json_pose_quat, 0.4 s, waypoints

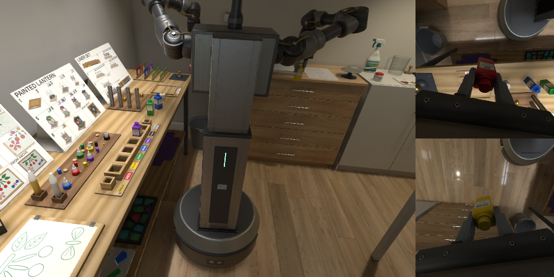R 416 -442 225, 0 0 -100, -23 97 0, 35. L 457 207 225, 0 0 -100, -94 35 0, 35. Base. Camera -1111 83 668, 84 0 -54, 3 -100 5
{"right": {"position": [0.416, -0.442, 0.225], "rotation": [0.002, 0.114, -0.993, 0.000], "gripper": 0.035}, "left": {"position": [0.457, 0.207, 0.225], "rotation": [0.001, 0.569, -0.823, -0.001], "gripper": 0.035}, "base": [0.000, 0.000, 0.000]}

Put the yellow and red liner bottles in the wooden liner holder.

{"right": {"position": [0.415, -0.442, 0.226], "rotation": [0.002, 0.114, -0.993, -0.001], "gripper": 0.024}, "left": {"position": [0.456, 0.207, 0.226], "rotation": [0.000, 0.568, -0.823, 0.000], "gripper": 0.023}, "base": [-0.055, -0.005, 0.188]}
